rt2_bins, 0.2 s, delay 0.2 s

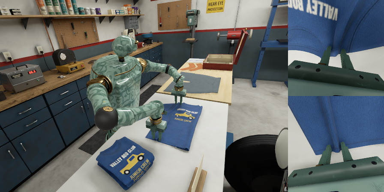R 440 -176 15, 0 0 -100, 100 0 0, 29. L 438 263 14, 0 -1 -100, -100 0 0, 29. Base. Camera 732 -768 631, -46 77 -45, 88 48 -8

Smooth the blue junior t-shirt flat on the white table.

0 129 128 128 128 128 127 201 129 128 128 128 128 128 198 128 128 128
